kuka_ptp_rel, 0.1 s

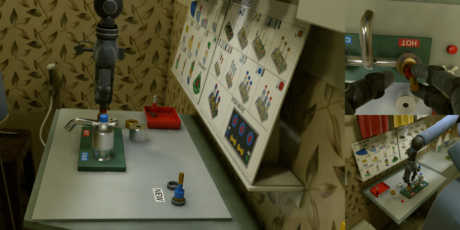R joints 126 19 -101 128 -67 27 96, 506 51 136, -1 3 -100, -28 96 3, 23, tips 0 -23 176, 15 22 177, -15 22 177. Torso joints 505. Camera 816 -1072 510, -9 94 -33, 99 13 10

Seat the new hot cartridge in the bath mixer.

PTP_REL {A1 -0.32, A2 -0.01, A3 -0.13, A4 0.17, A5 0.04, A6 -0.43, A7 0.09}
GRIP(25.4)
SET_middle({middle_x 0.0, middle_y 1.3, middle_z 1.0})
